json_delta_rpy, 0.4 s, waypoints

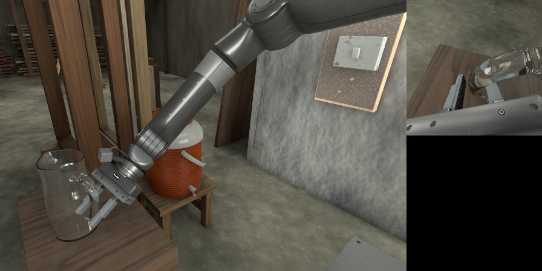R 622 437 488, -4 81 -59, 88 32 37, 35. Camera 125 509 884, 70 -59 -40, -63 -77 2

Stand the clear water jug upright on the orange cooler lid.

{"arm": {"position": {"x": 0.1, "y": 0.2, "z": -0.7}, "rotation": {"roll": 0.0, "pitch": -0.1, "yaw": -0.1}, "grip": 0.00}}
